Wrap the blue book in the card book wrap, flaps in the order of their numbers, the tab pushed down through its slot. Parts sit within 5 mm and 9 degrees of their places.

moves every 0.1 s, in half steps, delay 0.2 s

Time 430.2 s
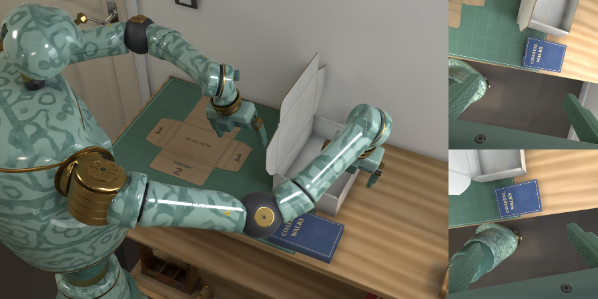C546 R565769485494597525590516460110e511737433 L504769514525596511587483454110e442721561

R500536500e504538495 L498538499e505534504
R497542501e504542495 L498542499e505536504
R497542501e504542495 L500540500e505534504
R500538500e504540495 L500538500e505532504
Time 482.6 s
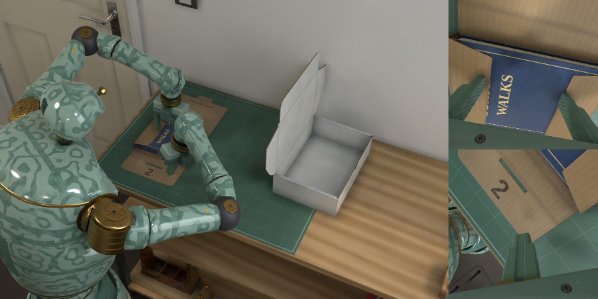C546 R449853563469595501577525559000e492821498 L446857609493599489589502454097e385780637

R493502482504470480500
R493504482503468479500e498494510
R493506482503468479500
R490516483504468480500
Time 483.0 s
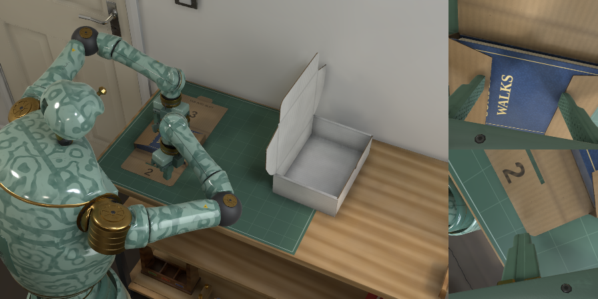C546 R447853558484599499563511577000e492818500 L446857609493599489589502454097e385780637

R494526484504472482500
R497538492502482490500
R498542499
R500534500
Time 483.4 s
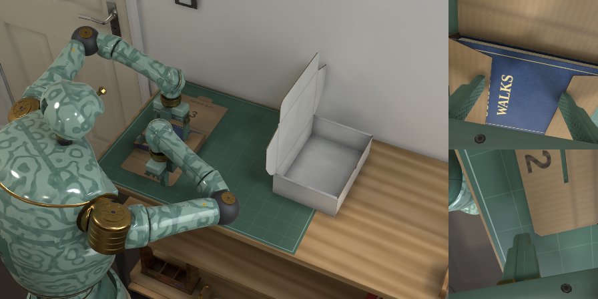C546 R446857555499600500546501589000e491819502 L446857609493599489589502454097e385780637

R502520501500500500500
hold
hold
R504504506
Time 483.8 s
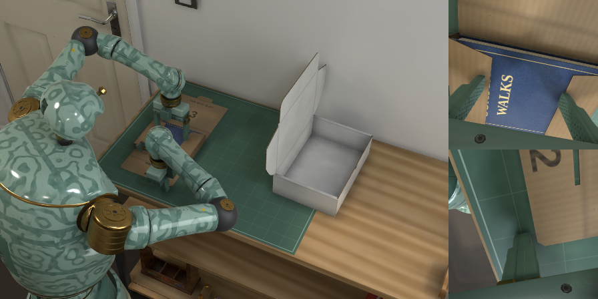C546 R446863555499600500544500590000e490825500 L446857609493599490589502454097e385780637

R506502511e493508506
R506502516
R505502513500500500500
R503500508
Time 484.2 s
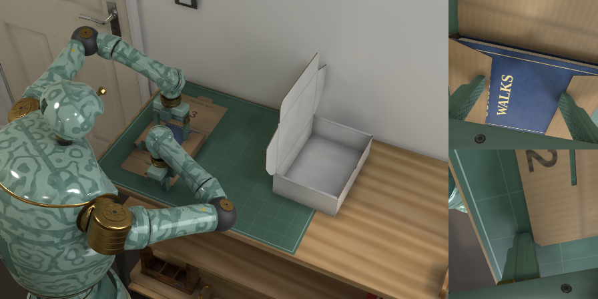C546 R446863556499600500545500590000e489825501 L446857609493599490589502454097e385780637

R502498505
R502494505
R502492505
R502492505
